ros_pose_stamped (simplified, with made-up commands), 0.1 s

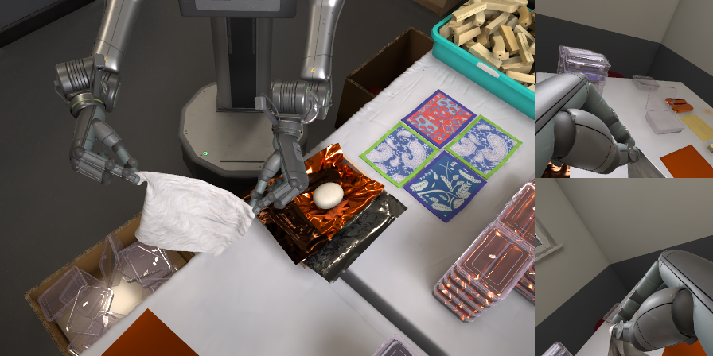R 878 -164 1143, 50 80 -34, 87 -46 18, 0, tips 13 48 149, 20 60 149, 7 54 74, -12 51 67, -26 50 60. L 862 64 1004, 53 -60 -60, -78 -63 -7, 0, tips 19 -44 150, 20 -59 149, 7 -53 75, -12 -51 67, -26 -50 60. Camera 1337 61 1842, -55 2 -84, 1 100 2
right_pose: {position: {x: 0.8784, y: -0.1638, z: 1.1427}, orientation: {x: -0.672, y: -0.467, z: -0.527, w: 0.228}}
right_gripper: {position: 0.0000}
right_thumb: {thumb_x: 0.0134, thumb_y: 0.0477, thumb_z: 0.1486}
right_index: {index_x: 0.0201, index_y: 0.0597, index_z: 0.1491}
right_middle: {middle_x: 0.0074, middle_y: 0.0540, middle_z: 0.0742}
right_ring: {ring_x: -0.0119, ring_y: 0.0515, ring_z: 0.0665}
right_little: {little_x: -0.0261, little_y: 0.0495, little_z: 0.0603}
left_pose: {position: {x: 0.8623, y: 0.0637, z: 1.0036}, orientation: {x: 0.800, y: -0.400, z: 0.416, w: 0.166}}
left_gripper: {position: 0.0000}
left_thumb: {thumb_x: 0.0186, thumb_y: -0.0445, thumb_z: 0.1497}
left_index: {index_x: 0.0201, index_y: -0.0587, index_z: 0.1486}
left_middle: {middle_x: 0.0074, middle_y: -0.0532, middle_z: 0.0749}
left_ring: {ring_x: -0.0119, ring_y: -0.0510, ring_z: 0.0668}
left_little: {little_x: -0.0261, little_y: -0.0496, little_z: 0.0605}

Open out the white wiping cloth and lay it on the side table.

right_pose: {position: {x: 0.8864, y: -0.1865, z: 1.0871}, orientation: {x: -0.709, y: -0.444, z: -0.495, w: 0.235}}
right_thumb: {thumb_x: 0.0196, thumb_y: 0.0657, thumb_z: 0.1428}
right_index: {index_x: 0.0225, index_y: 0.0451, index_z: 0.1435}
right_middle: {middle_x: 0.0074, middle_y: 0.0541, middle_z: 0.0741}
right_ring: {ring_x: -0.0124, ring_y: 0.0510, ring_z: 0.0670}
right_little: {little_x: -0.0253, little_y: 0.0486, little_z: 0.0611}
left_pose: {position: {x: 0.8756, y: 0.0710, z: 1.0069}, orientation: {x: 0.823, y: -0.404, z: 0.370, w: 0.150}}
left_thumb: {thumb_x: 0.0190, thumb_y: -0.0660, thumb_z: 0.1426}
left_index: {index_x: 0.0229, index_y: -0.0445, index_z: 0.1432}
left_middle: {middle_x: 0.0074, middle_y: -0.0530, middle_z: 0.0747}
left_ring: {ring_x: -0.0119, ring_y: -0.0505, ring_z: 0.0673}
left_little: {little_x: -0.0255, little_y: -0.0493, little_z: 0.0607}
